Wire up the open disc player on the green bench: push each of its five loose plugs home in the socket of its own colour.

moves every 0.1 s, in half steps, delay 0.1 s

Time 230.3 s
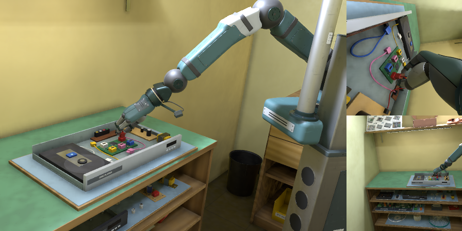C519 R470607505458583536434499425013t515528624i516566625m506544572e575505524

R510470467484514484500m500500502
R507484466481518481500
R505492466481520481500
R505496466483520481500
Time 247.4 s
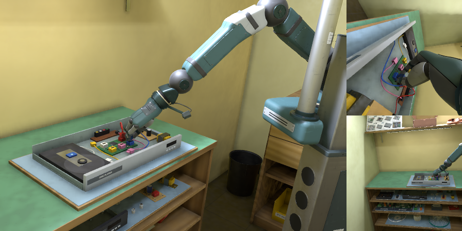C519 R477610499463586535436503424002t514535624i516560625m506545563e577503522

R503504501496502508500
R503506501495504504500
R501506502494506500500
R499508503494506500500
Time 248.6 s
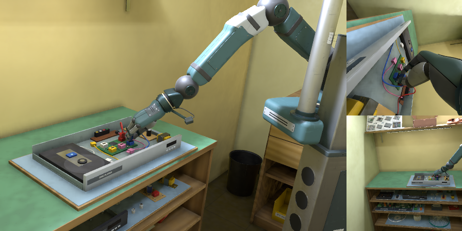C519 R478610500456584531433492426002t514535624i516560625m506545563e577503522

R499514503500500500500t503520493i503481493
R499516503499500503500t504521492i504480492
R499516503499502503500
R499518503498502501500
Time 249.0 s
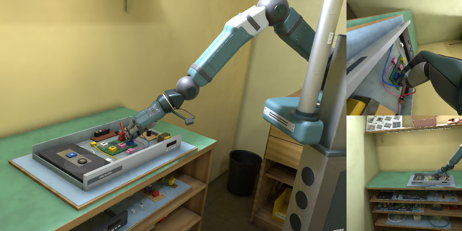C519 R478610500454584531433490427002t513536624i516560625m506545563e577503522

R499520503496502501500
R499518503496502501500
hold
hold
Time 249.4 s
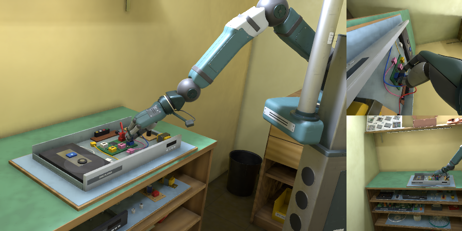C519 R478611500453583529432487428001t513537624i518561626m506545563e577503522

R497518503495506498500t505523491i502476490
R498520505490510495500t505525490i502474488
R498520505490510495500
R498520505492506496500t506525489i505473488
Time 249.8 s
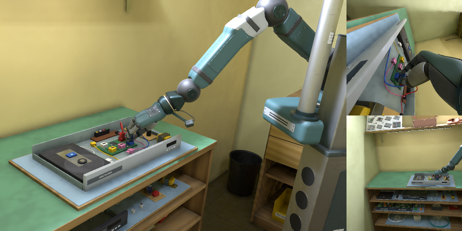C519 R478611500455585527429484432000t511537623i516561625m506545563e576503522

R499522504496502501500
R501522504499500504500
hold
R498518505502500499500
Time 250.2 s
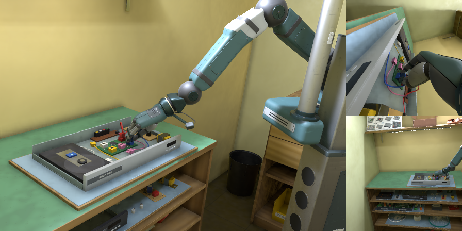C519 R478612500454585525428481433000t511538623i516561626m506545563e576504522

hold
hold
R496506501506498494500t507522492i504475490m500500501
R495498498511494488500t505510497i501486495m500498503
R495496498511494488500t504496500i500499499m500499508
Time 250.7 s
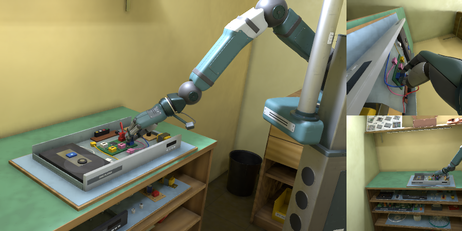C519 R478612500454585526429483432000t511537623i515561625m506545563e576504522

R496496499509494489500t504492501i500505500m500499506
R497496499511494490500t503492501i500505500m500500505
R500494500509494490500t502493500i499505500
R500494500506496494500t500497500i499502500m500500502
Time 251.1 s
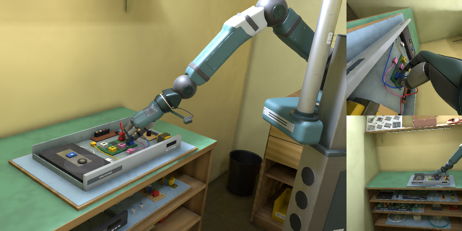C519 R478611500460586531431495428008t515530624i516564625m506543570e577503522

R500498500t499500500m500500502
Ri500499500m500500502
Rt500501500m500500502
R502496499
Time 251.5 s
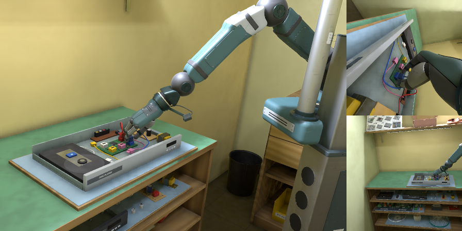C519 R478611500462587533433499426011t515528624i515566625m507543572e577503522

R503480497m500501502
R504462494
R497448491497502497500
R482444489494506494500
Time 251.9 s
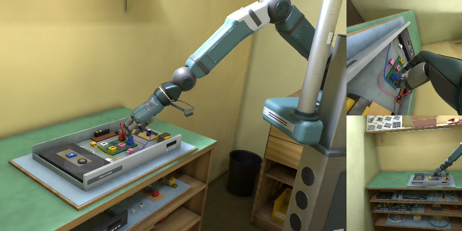C519 R478605499462587532433498426011t515528624i515565625m507543574e579501522

R452460491489514491500
R426482494483522489500
R416498495482524485500
R416504495483524487500
